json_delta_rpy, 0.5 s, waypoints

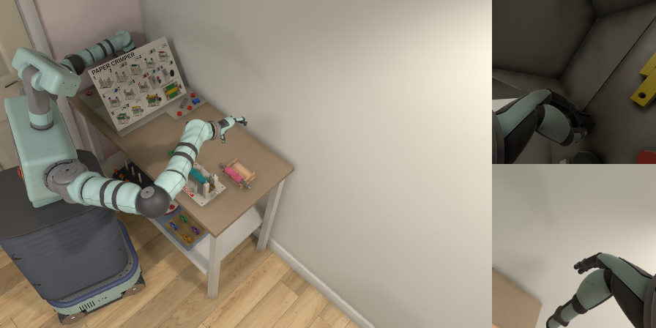R 648 -238 313, 47 7 -88, 87 13 48, 81, tips 13 -10 103, 18 89 104, 3 90 105. L 565 511 30, 19 7 -98, -32 95 0, 15, tips 12 -25 104, 20 -52 105, 5 -53 105. Base. Camera 115 -1072 1363, 37 51 -78, 87 -49 9

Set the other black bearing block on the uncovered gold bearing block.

{"right": {"position": {"x": 0.0, "y": 0.2, "z": 0.0}, "rotation": {"roll": 0.3, "pitch": 0.0, "yaw": 0.0}, "index": {"index_x": 0.0, "index_y": -0.1, "index_z": 0.0}}, "left": {"position": {"x": 0.4, "y": 1.2, "z": 37.4}, "rotation": {"roll": -0.4, "pitch": 0.1, "yaw": 0.0}, "grip": 0.00, "thumb": {"thumb_x": 1.5, "thumb_y": -12.9, "thumb_z": -3.9}, "index": {"index_x": -1.3, "index_y": 8.0, "index_z": -1.9}, "middle": {"middle_x": -0.3, "middle_y": 6.0, "middle_z": -2.0}}, "base": {"forward": 0.0, "left": 0.4, "turn_left": 0.0}}
